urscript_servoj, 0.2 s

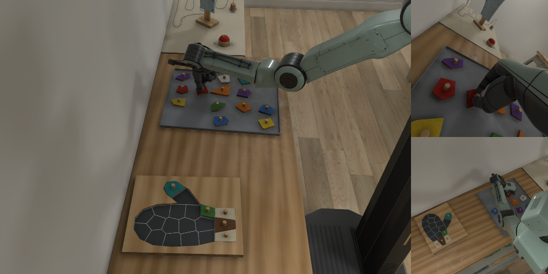R joints 21 41 50 -38 -88 86, 658 -361 32, 0 -2 -100, -29 -96 2, 0, tips 19 42 148, 21 70 150, 8 53 86, -13 49 76. Torso joints 706. Base. Camera 586 976 1046, 3 -72 -70, -100 -5 1
servoj([0.3715, 0.7217, 0.8659, -0.6668, -1.5304, 1.5017])
rq_move(254)
set_thumb([0.019, 0.042, 0.148])
set_index([0.021, 0.070, 0.150])
set_middle([0.008, 0.053, 0.086])
set_ring([-0.013, 0.049, 0.076])
set_torso([0.706])
set_base([0.000, 0.000, 0.0000])

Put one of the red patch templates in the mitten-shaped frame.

servoj([0.3682, 0.7099, 0.9231, -0.6665, -1.5649, 1.4731])
rq_move(255)
set_thumb([0.020, 0.044, 0.148])
set_index([0.021, 0.069, 0.149])
set_base([0.000, 0.000, -0.0005])
